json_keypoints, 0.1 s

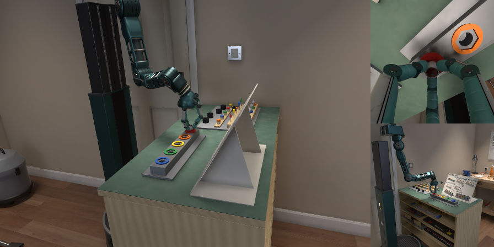R 440 -137 929, 0 1 -100, -92 -40 0, 17, tips 0 -17 152, 14 8 152, -15 9 152. Base. Camera 905 -1141 1332, -41 85 -33, 91 42 -7
{"arm": {"points": [440.9, -138.9, 1049.3, 457.6, -129.9, 929.3, 423.4, -144.9, 929.3], "thumb": [0.0, -16.7, 151.5], "index": [14.4, 8.3, 151.5], "middle": [-15.1, 8.7, 152.1]}, "base": [0.0, 0.0, 0.000]}

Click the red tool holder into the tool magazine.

{"arm": {"points": [441.7, -139.4, 1053.2, 458.5, -130.6, 933.2, 424.1, -145.7, 933.2], "thumb": [0.0, 9.9, 135.7], "index": [-17.3, -9.5, 125.9], "middle": [17.9, -12.3, 126.2]}}
